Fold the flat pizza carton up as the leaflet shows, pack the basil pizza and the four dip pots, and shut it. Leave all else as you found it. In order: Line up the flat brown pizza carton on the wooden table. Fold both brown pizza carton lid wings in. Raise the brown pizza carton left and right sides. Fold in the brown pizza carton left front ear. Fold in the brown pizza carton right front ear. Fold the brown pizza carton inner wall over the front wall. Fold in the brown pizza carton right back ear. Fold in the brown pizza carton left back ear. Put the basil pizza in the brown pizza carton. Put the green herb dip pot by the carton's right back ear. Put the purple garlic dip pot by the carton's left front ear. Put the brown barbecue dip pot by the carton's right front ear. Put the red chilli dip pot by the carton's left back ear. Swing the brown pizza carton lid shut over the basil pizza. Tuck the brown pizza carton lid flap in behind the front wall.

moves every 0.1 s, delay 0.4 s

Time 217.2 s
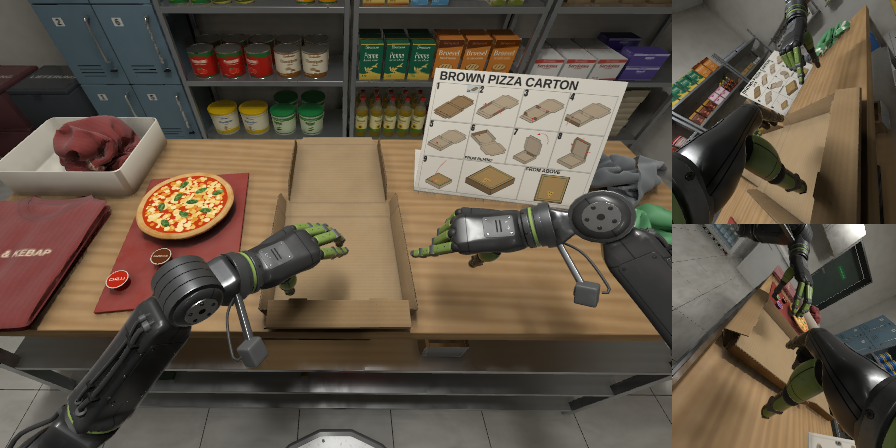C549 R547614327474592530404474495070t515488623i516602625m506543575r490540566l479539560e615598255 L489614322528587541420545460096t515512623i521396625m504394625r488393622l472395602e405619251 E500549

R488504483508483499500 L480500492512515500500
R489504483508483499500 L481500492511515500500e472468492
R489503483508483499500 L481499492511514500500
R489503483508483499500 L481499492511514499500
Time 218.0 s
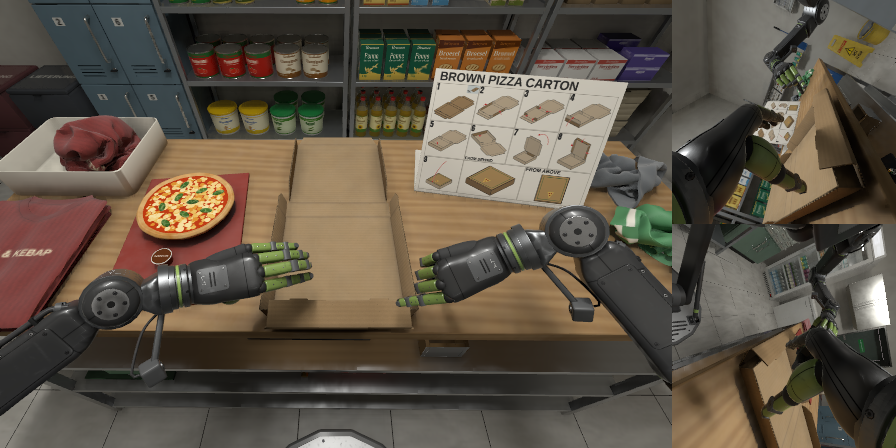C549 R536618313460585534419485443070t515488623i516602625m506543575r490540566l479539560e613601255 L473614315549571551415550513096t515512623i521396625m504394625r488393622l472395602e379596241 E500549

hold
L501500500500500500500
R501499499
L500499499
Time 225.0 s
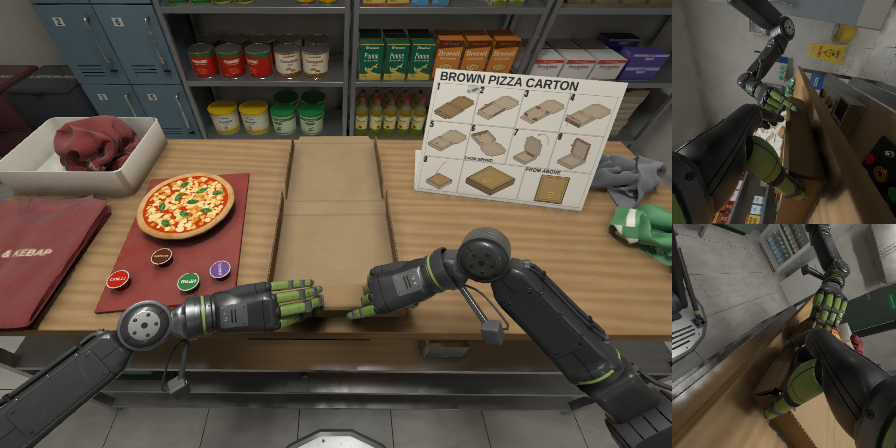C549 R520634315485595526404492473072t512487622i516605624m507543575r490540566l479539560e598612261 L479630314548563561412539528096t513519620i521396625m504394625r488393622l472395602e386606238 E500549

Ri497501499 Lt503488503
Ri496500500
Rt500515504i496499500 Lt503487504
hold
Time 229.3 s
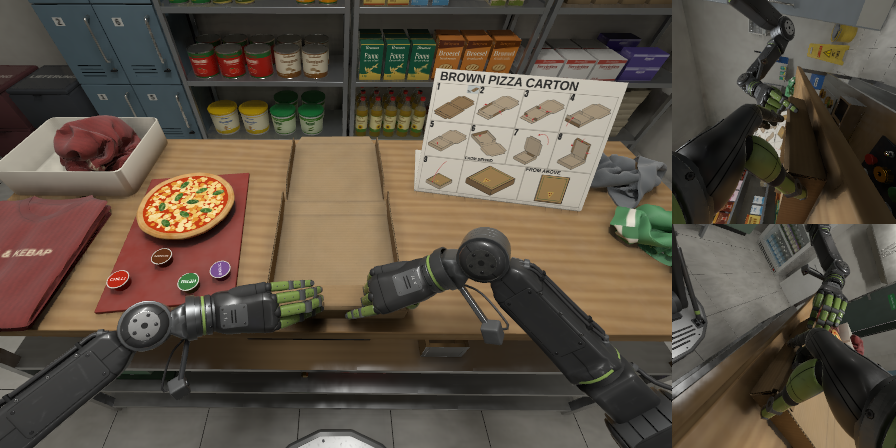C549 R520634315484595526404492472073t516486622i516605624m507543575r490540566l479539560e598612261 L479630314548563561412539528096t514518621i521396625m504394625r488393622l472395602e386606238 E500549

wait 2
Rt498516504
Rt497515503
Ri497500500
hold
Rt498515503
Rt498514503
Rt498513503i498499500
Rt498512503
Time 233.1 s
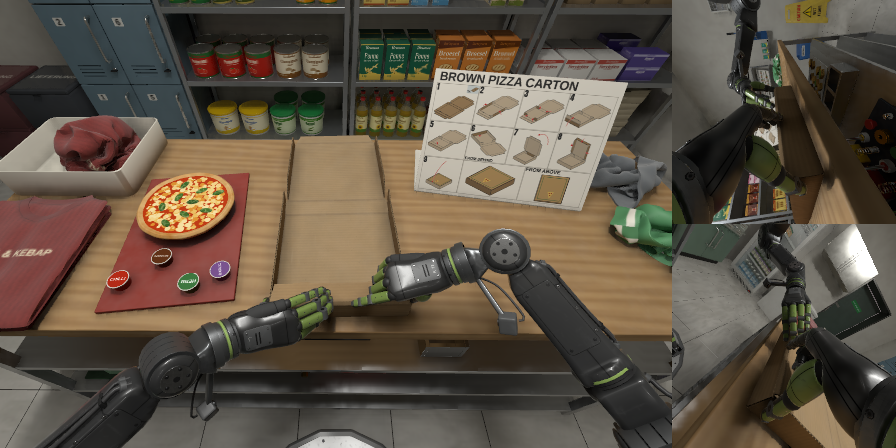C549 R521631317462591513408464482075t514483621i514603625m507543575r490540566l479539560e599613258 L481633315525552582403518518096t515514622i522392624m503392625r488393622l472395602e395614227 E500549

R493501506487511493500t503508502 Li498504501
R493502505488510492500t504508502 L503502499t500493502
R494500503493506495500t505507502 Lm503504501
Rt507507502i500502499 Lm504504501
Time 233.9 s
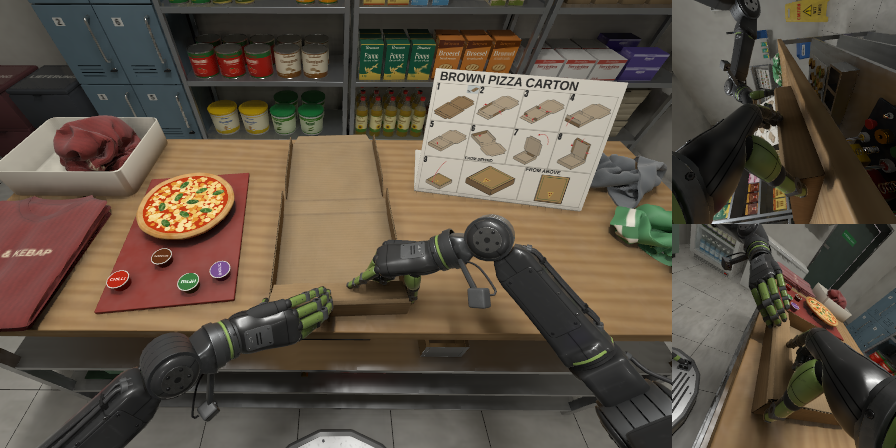C549 R520632322475597496405476518074t511485621i516603625m507543575r490540566l479539560e596612264 L481633315525552582403518517096t515516621i521394624m503394625r488393622l472395602e396615227 E500549

Rt509508502i501500500
Lt499492502i497505502
Rt509508502 Lt499493502
Li497505501m504503500
hold
Rt509508502 Lm505502500
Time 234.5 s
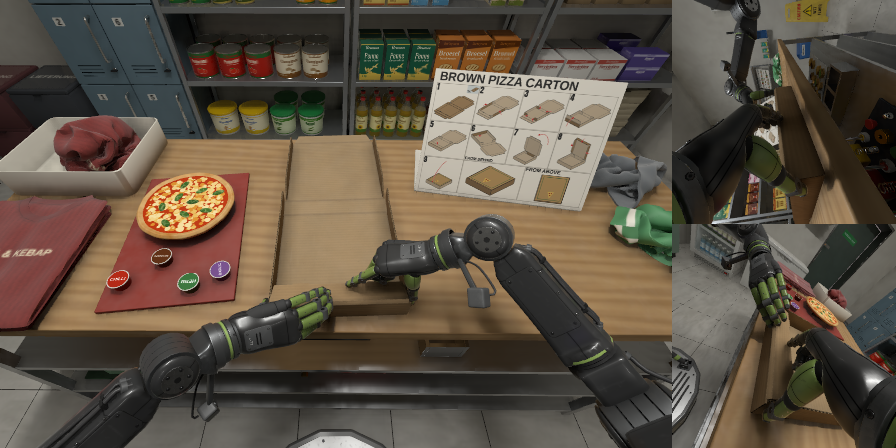C549 R520632322475597496405476518075t513485621i515606624m507543575r490540566l479539560e596612264 L481633315525552582403518517096t515515621i522394624m503394625r488393622l472395602e396615227 E500549

Lt499491502i497506501
Li497507502
Li497509503
Li497511503
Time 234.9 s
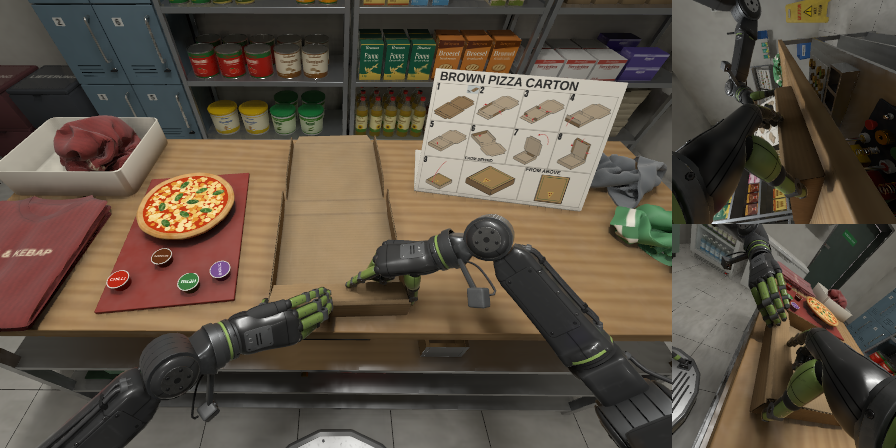C549 R520632322475597496405476518075t514484621i516606624m507543575r490540566l479539560e596612264 L481633315525552582403518518096t515516621i521394624m503394625r488393622l472395602e396615227 E500549

Li497513503
Li497513503
Li497514503
hold
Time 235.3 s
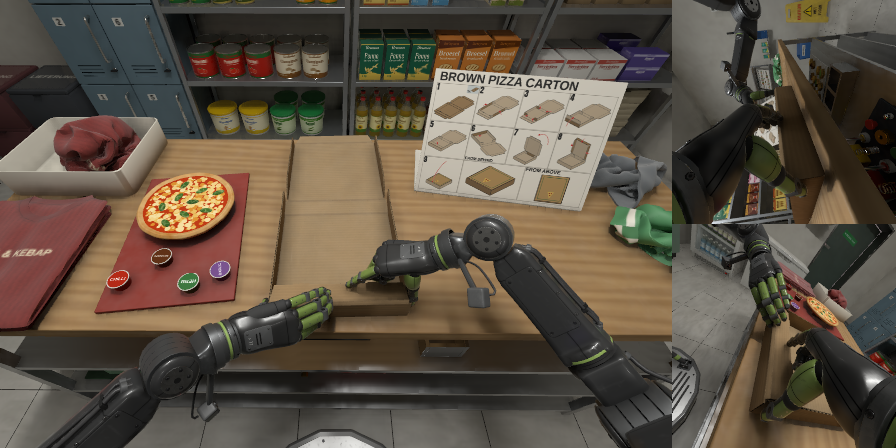C549 R520632322475597496404476518076t515484621i516606624m507543575r490540566l479539560e596612264 L481633315525552582403518518096t515515621i521394624m504394625r488393622l472395602e396615227 E500549

hold
hold
hold
Li496514503m505501500
hold
hold
Lt500492502
hold
Lm506501500
Rt507508502
Lm506500500
hold
hold
Lt499492502
hold
hold
Lm506499500
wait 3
R495500500495504498500 L502502500500498503500
R495502502490507494500 L503503501500497504500
R494503502489504492500 Lm506499500
R493503500489499490500
R492504497489495489500t507508503 L501503500i496513503m506498499
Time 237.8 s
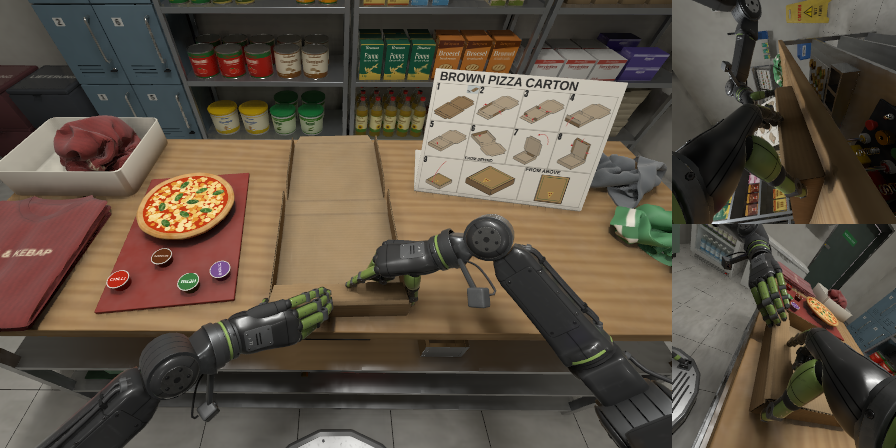C549 R520632322476597495405477519076t515484621i516606624m507543575r490540566l479539560e596612265 L481633315525552582403518518096t515516621i521395624m504394626r488393622l472395602e396615227 E500549

R492504496489493490500i499499501 L501503500499498502500
R493504496489491492500
R494504495489490494500t505510503 L501502501499498502500m506498499
R495503494489488495500t503510503 L500502501499497502500
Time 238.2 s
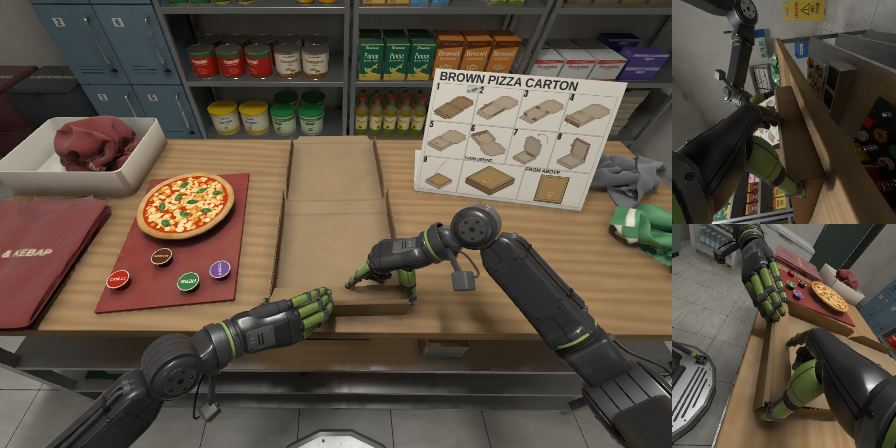C549 R520635323489598481403493523075t515485621i516606623m507543575r490540566l479539560e592610274 L481633315523552582403517517096t515516621i521395624m504395626r488393622l472395602e397616226 E500549

R495502493490487497500 L500502502500496502500
R495501492491486500500i503498501 L501503502500496502500
R495500491493485503500t499508502 L501503503499495502500i497514503
R495499492496489503500t497508502i506498502 Lm504499500
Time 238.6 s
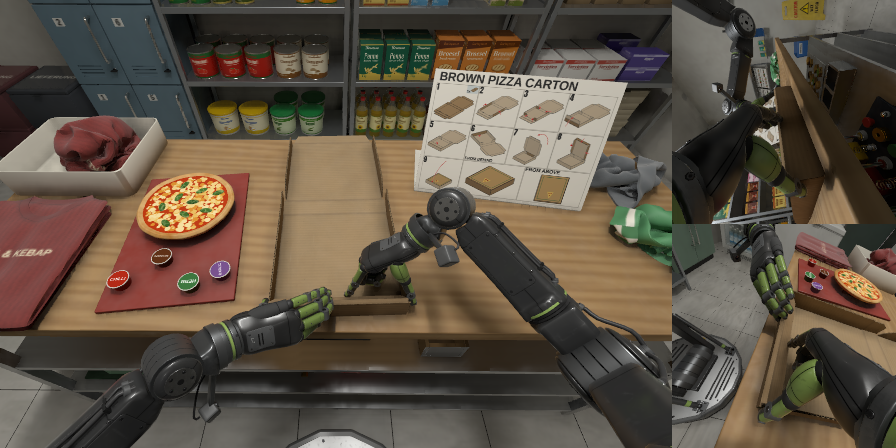C549 R520636322502594466401506510077t520482621i513606623m507543575r490540566l479539560e586607282 L481633315522553582403516516096t515515621i520395624m505394625r488393622l472395602e398616225 E500549

Rt495508502
Rt493508502 Li497514503
Rt492508502i508498502 Lt501493502m503500500
R495500495t491508501i509498502
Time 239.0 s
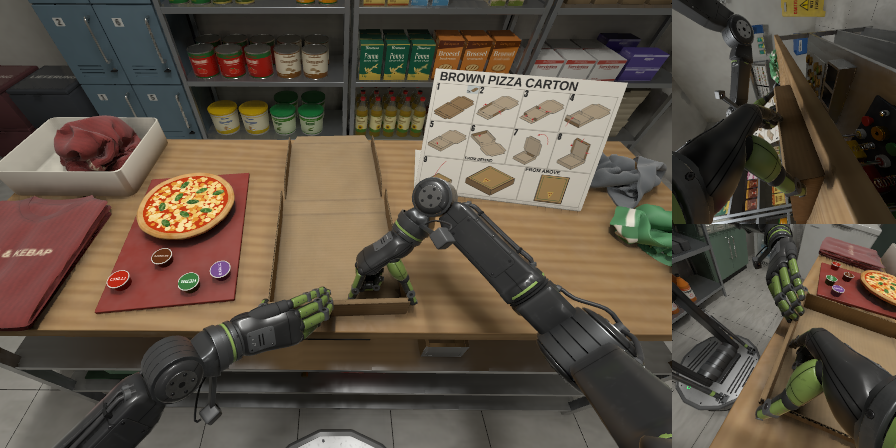C549 R520636320510590458401506491075t523484621i510605623m507543575r490540566l479539560e582605287 L481633315520553582402516513096t514515621i521394624m505393625r488393622l472395602e400617224 E500549

Rt489508501i510498502
Rt488508501 Li498514503
Rt488507500i511498502 Lt501492502m502500500
Rt488507501i512498502
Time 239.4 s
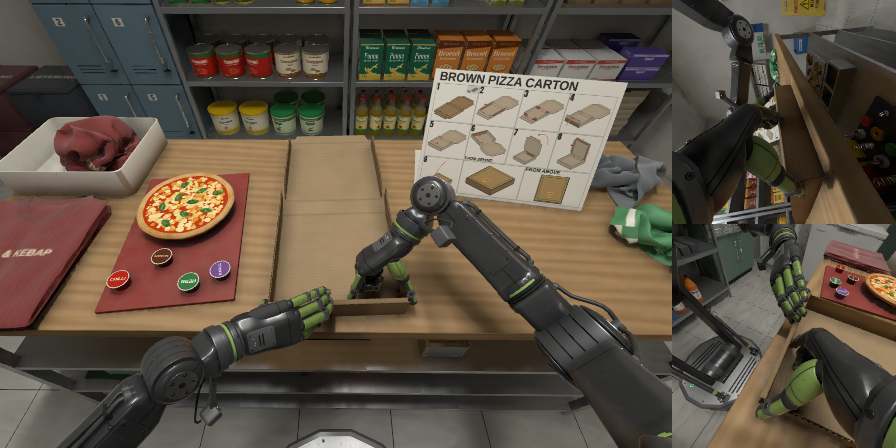C549 R520636320510590458401507491075t522485622i510606623m507543575r490540566l479539560e582605286 L481633315520553582402516513096t514515621i521395624m505393625r488393622l472395602e400617224 E500549

Rt488508501i513498502
hold
Rt489508501i514499502 Lm501501500
Ri515498502
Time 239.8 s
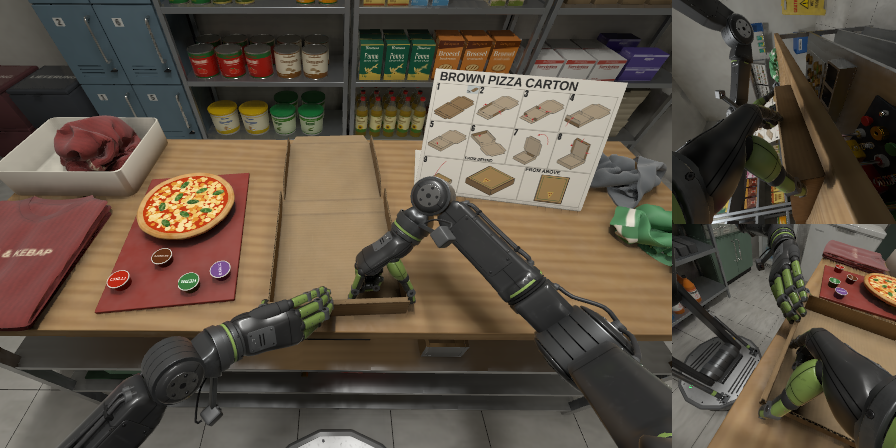C549 R520636320509590458400506492073t518486622i510605623m507543575r490540566l479539560e582606286 L481633315519553582402516513096t515515622i521394624m505393625r488393622l472395602e400617224 E500549

Rt489508501i516498502
Rt488508501i516498502
Ri516498502
Ri517498502 Li499515504m500502501
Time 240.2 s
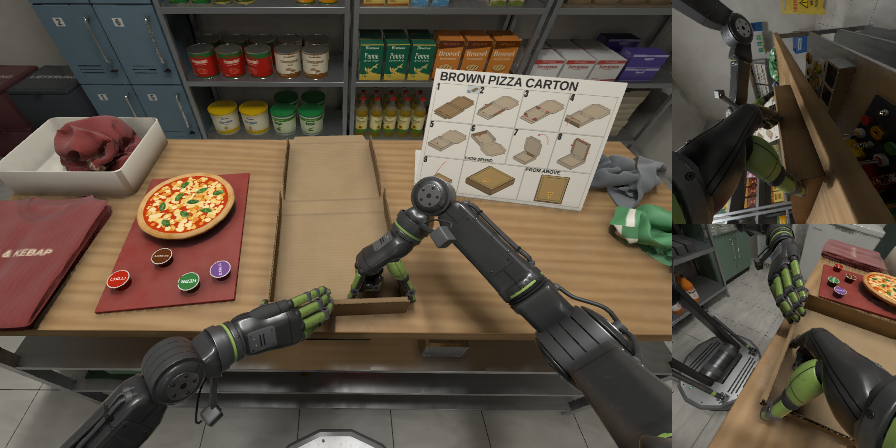C549 R520636320509590458400507493074t516485621i512605623m507543575r490540566l479539560e582606286 L481633315519553582402516513096t515514622i520394624m505393625r488393622l472395602e401618224 E500549

hold
Rt488510501i517498502
Lt501494501
Rt487511501i517498502
Rt488510501i517497502 Lm500502500
Rt490511501i518497501 Lt501493502
Rt492512502i518498501
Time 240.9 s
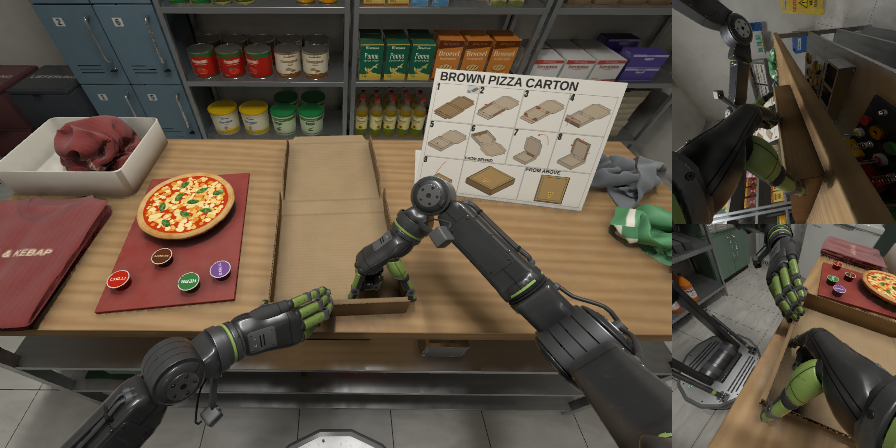C549 R520636320510590458400508494076t515484621i514606623m507543575r490540566l479539560e582605286 L481633315519553582402515513096t515514622i520394624m505393626r488393622l472395602e401618223 E500549

Rt494513503 Li500514503
Rt496512503
Rt494513503
Rt499512504i518497501
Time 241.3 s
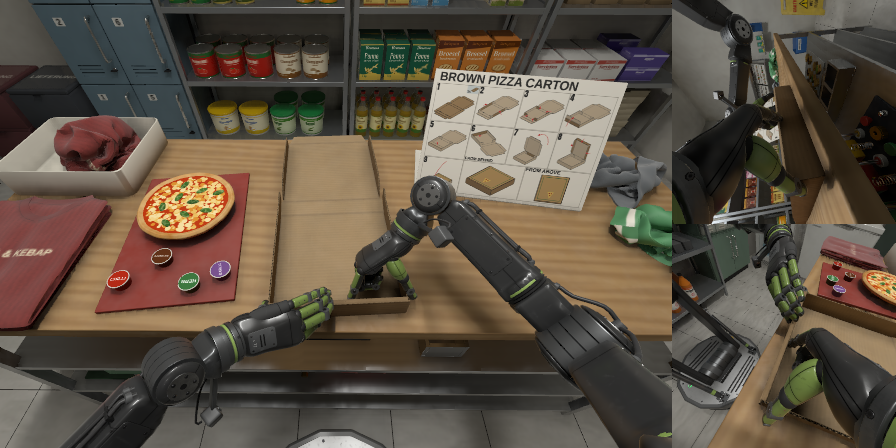C549 R520636320510590458400508494078t512481619i514605623m507543575r490540566l479539560e582605286 L481633315519554582402516513096t515515621i520395624m504394625r488393622l472395602e401618223 E500549

Rt497512504 L500503505t500492502
Rt499512504
Rt503512504i517496502
Rt498513504i517494502
Rt498513504i516493503 Lm499500500
Rt495513504i515492503
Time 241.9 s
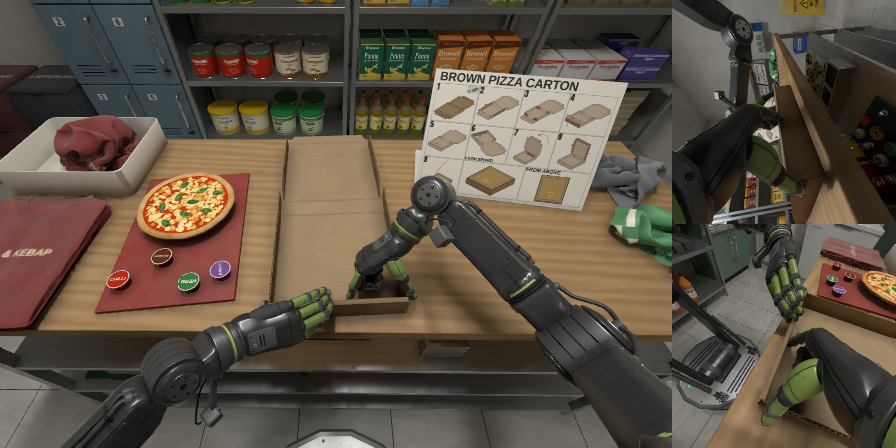C549 R520636320509590458400507494079t515480619i515605623m507543575r490540566l479539560e582605286 L481633314519554582402516513096t515515622i521394624m504394625r488393622l472395602e401618223 E500549

Ri515490503
Ri514490503 Lm500499500
Lt499494501
Ri514490503
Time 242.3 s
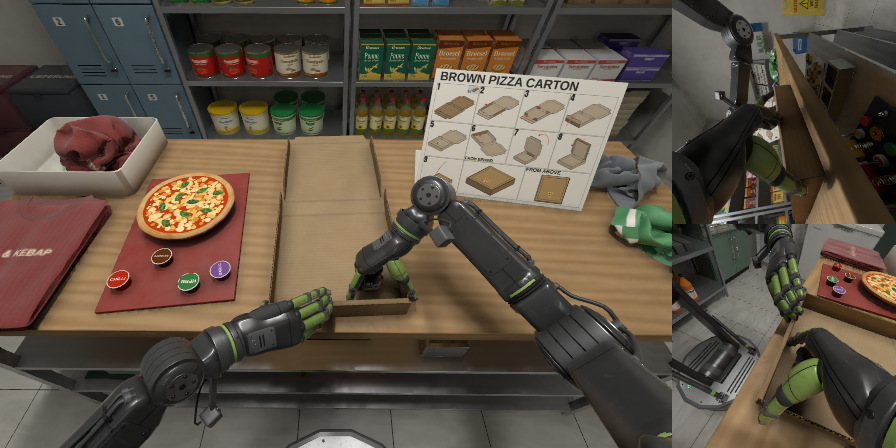C549 R520636320509590458400507494078t518481619i516605624m507543575r490540566l479539560e582605286 L481633314519554582402516513096t515514622i521394624m504394625r488393622l472395602e400617223 E500549

Ri513490503
Ri513489503
hold
Rt495515504
Ri512489503
Ri512488503
hold
Ri512487503 Li498515504
hold
Ri511487503
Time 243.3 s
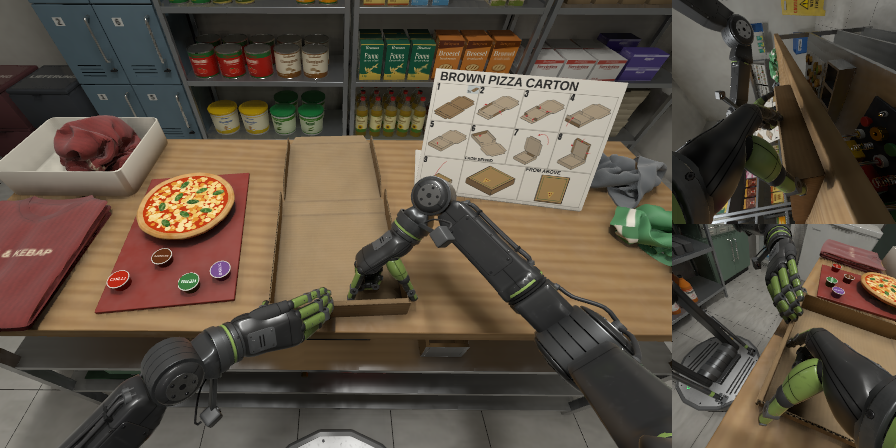C549 R519636320508590458400506494079t517479619i516603624m507543575r490540566l479539560e582606286 L481633314520554582402516513096t515514622i521394624m504393625r488393622l472395602e400617223 E500549

hold
hold
hold
hold
Rt496516505
Ri510488503
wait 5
Rt496517505
Li499515503
hold
hold
Ri510488504
Rt496517506 Li499516504
hold
Ri510488503
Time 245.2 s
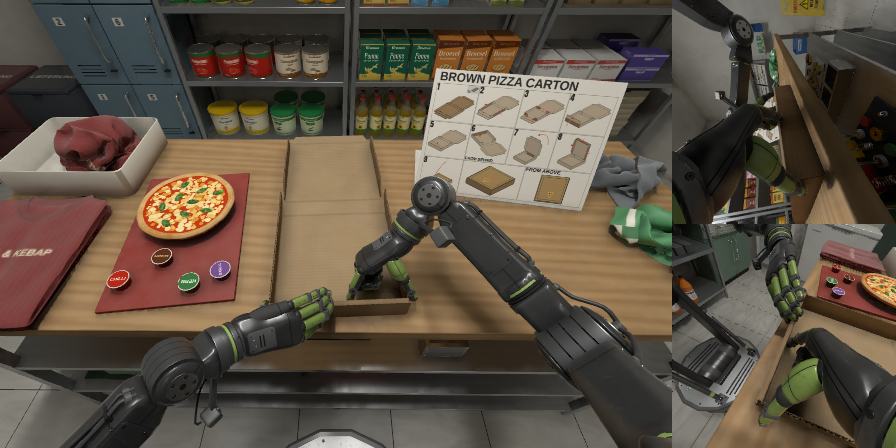C549 R519636320508590458400506494079t517479618i516603624m507543575r490540566l479539560e582606286 L481633314520554582402516513096t515514622i521394624m504393625r488393622l472395602e400617223 E500549

Li499515504
Ri510489503
hold
hold
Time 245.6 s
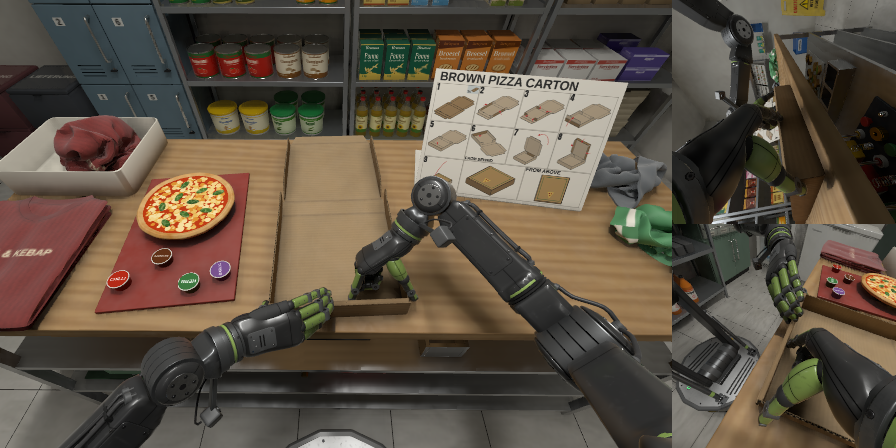C549 R520636320508590458400506493079t518479619i516603625m507543575r490540566l479539560e582605286 L481633314520554582402516513096t515514622i521394624m504393625r488393622l472395602e400617223 E500549

Rt496514503i510487503
Rt495514503
Rt494512502
R495502492497495500500 L500503506496498502500
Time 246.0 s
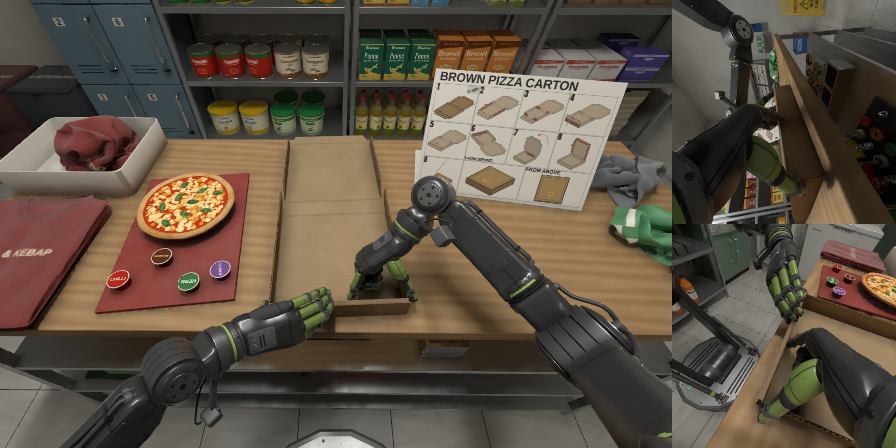C549 R520636320509590458400507493077t519482621i515604624m507543575r490540566l479539560e582605286 L481633314520554582402516513096t515514622i521394624m504393625r488393622l472395602e400617223 E500549

R495503492497495498500t494509501 L500502507493498503500
R495504493497495497500t494508501 L501502507492498504500i499514503
R494506493497495495500 L501503507492498505500
R494507494497495493500t494507501 L502504507493497508500m501500500
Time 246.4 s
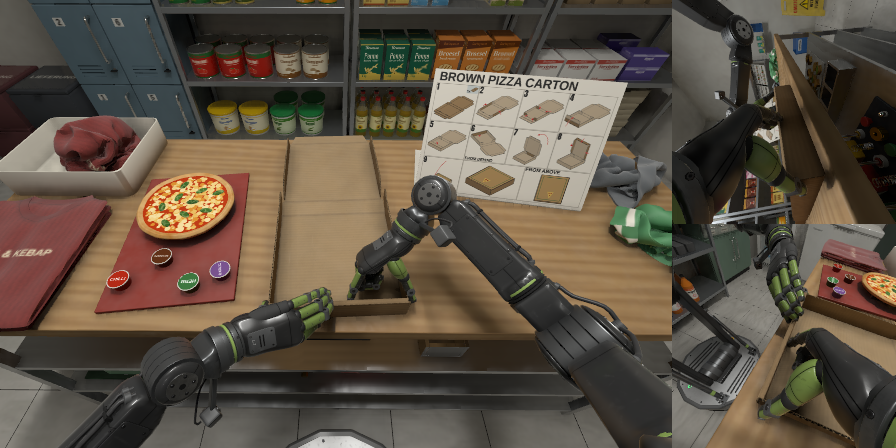C549 R520636320509590458400507494073t519486622i515605624m507543575r490540566l479539560e582605286 L481633314520555581402516513096t515514622i521394624m504393625r488393622l472395602e400617224 E500549

R495508494497495492500i509487504 L502506507494496510500
Lm503501500
R495505493497495497500 L501506506498497505500t495493501
Ri508489503 Li496514503
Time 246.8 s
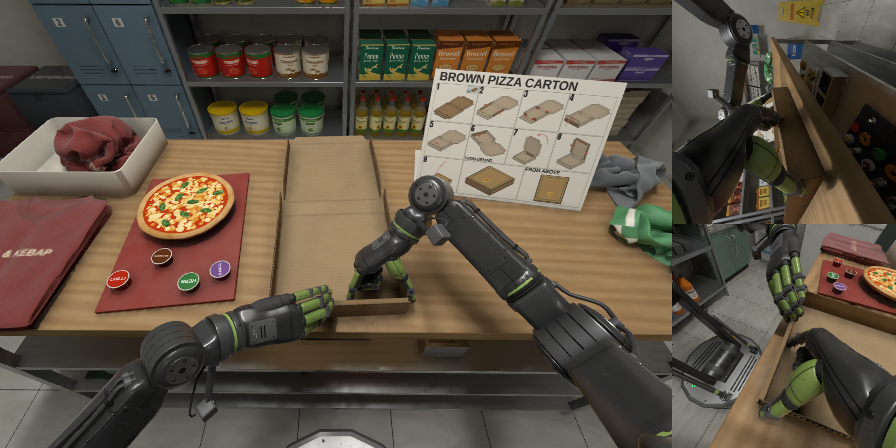C549 R520637321513589456401512495073t519485621i516603624m507543575r490540566l479539560e581605288 L481633315517565574401512513096t517515622i522395624m502393625r488393622l472395602e402620229 E500549

Rt494509502 Lt493493501
R495504493498494498500i507489503 Lm505501501
Rt494510502 Lt492493501i495514503m506501501
hold
